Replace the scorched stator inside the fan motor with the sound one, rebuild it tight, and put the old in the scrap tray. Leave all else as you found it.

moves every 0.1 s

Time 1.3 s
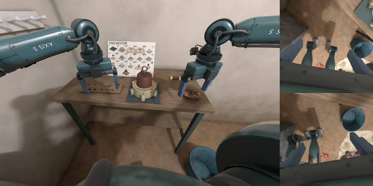C540 R556566330500600499595500531110e613504284 L459566335500600500595500532110e407524283 E481540

hold
E508500
E528502
E557504
E590506
E619507
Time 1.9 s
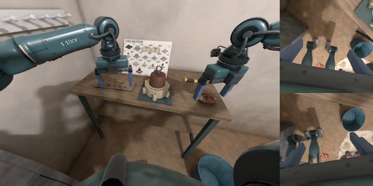C540 R569566322500600499598500518110e620504269 L474566340500600500598500519110e415523295 E489540

E642509
E657510
E662510
E658510
E643509
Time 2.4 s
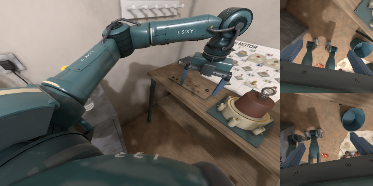C543 R615565240499600500579500439110e608503166 L565565322500600500579500439110e493522337 E538543

E620507
E590505
E555503
hold
hold
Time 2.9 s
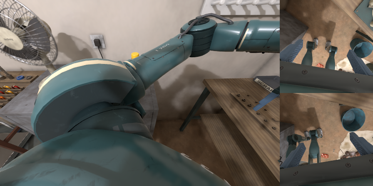C545 R607564189499600500544500410110e569502125 L599564285500600500544500410110e540522329 E564545

hold
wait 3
E499500
E486501
E461503
E427506
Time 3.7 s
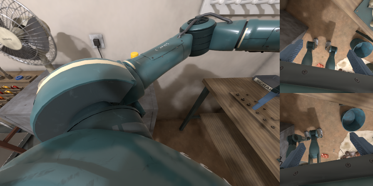C545 R608564192499600500546500411110e572502127 L597564288500600500547500412110e537522330 E562545

E395508
E369510
E354511
E352512
E363511
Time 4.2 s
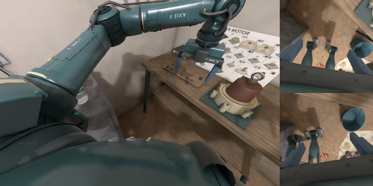C548 R610563266499600499591500458110e620501193 L543563336500600500591500458110e469521333 E525548

E386509
E419506
hold
hold
hold
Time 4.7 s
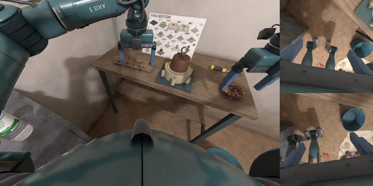C550 R586563308500600499600500498110e625501246 L496563345500600500600500499110e430520313 E501550

hold
hold
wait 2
R500498500 L500498500
R500493500e500493500 L500493500e500493500
R500485500e500484500 L500485500e500484500
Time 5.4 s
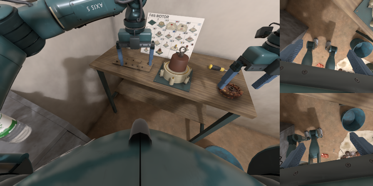C550 R585562309500600499600500499110e625501247 L495562345500600500600500500110e429520312 E500550

R500480500e500479500 L500479500e500479500
R500481500e500480500 L500481500e500481500
R500487500e500487500 L500488500e500487500
hold
R500500500
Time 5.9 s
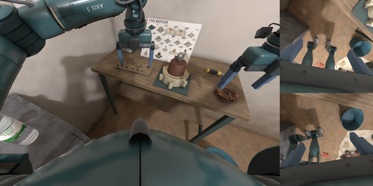C550 R585562309500600499600500500110e625501247 L495563345500600500600500500110e429520312 E500550

hold
hold
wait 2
R501500499500501500500
R503499499500502501500
R504499498501503501500e503502494
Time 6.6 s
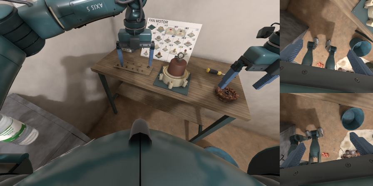C550 R586562309499600499600501498110e625501247 L495563345500600500600500500110e429520312 E500550

R506498498501504501500e503502492
R506498497501504502500e503504491
R507498496500505503500e504506490
R508498496501506503500e504507489
R508498495501507503500e505509488
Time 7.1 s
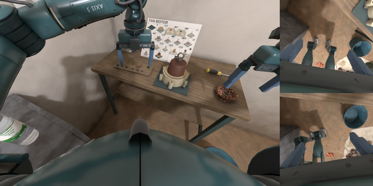C550 R589562307495600501599506489110e627504242 L495563345500600500600500500110e429520312 E500550

R508499495501507504500e505511487
R507499495500507505500e505511487
R507500495500507505500
R505501495500508506500
R503501495501507507500
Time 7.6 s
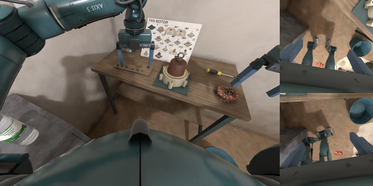C550 R592562305486599503596514477110e630511235 L495563345500600500600500500110e429520312 E500550

R501502496500506507500e506519491
R499502496500506507500e505520494
R497503498500505507500e505521496
R494502499500504508500e505523498
R492502499499503508500e504522503
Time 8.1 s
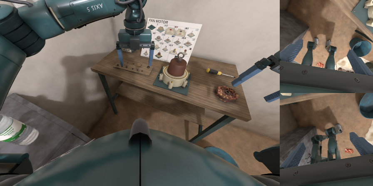C550 R590563304474596505591527469110e633522232 L495563345500600500600500500110e429520312 E500550

R490502501499502507500e504522505
R488502502499500507500e503520509
R486501503498499506500e503519512 L500500500
R485499503498499505500e502515514
R484498503498498504500e502513515
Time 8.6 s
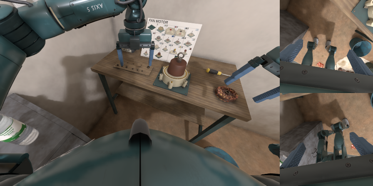C550 R583563305462593502587536468110e634532237 L495563345500600500600500500110e429520312 E500550

R484497504499497504500
R484497504499497503500
R484495504498497501500e499505519 Le500500499
R484494503498496499500e498500520 Le501500500
R484493504499496498500e496498521
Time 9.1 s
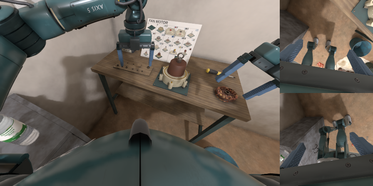C550 R575561307461592498589537472110e634536246 L495563345500600500600500500110e429520312 E500550

R484493503499496498500e497496521 Le501501500
R487492502499496497500e496493517
R490492501499497496500e496492516
R491493501499497496500e496490514
R492493501499498495500e496488513
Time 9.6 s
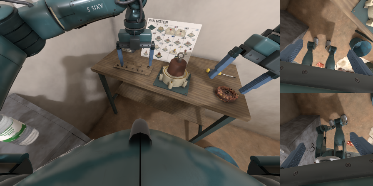C550 R569557308468594494593530477110e632532255 L495563345500600500600500500110e429520312 E500550

R494493501500498495500e496488511
R496493501500499495500e496487509
R497494501500499495500e497487506
R498494500500499495500e496488507
R498495500500500495500e497490505
